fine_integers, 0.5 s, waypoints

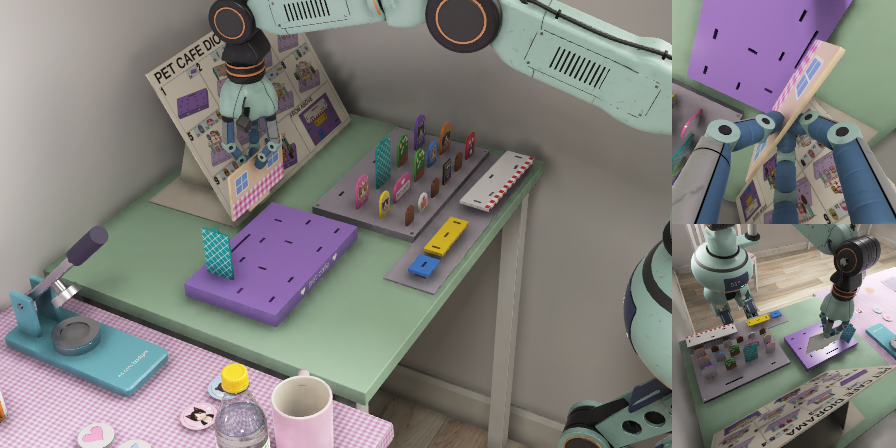R 660 5 146, 0 0 -100, 99 -16 0, 0, tips 0 -8 146, 5 6 144, -5 6 145. Base. Camera 16 1254 981, 31 -76 -57, -93 -35 -4
66029,500,14634,23940,20325,-69,0,0,-841,14618,530,556,14439,-527,553,14479,0,0,0

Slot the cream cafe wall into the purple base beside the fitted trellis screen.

67903,5666,11266,23910,20495,74,2052,0,1530,13076,-1751,-974,12448,1762,-977,12481,1,-2,0
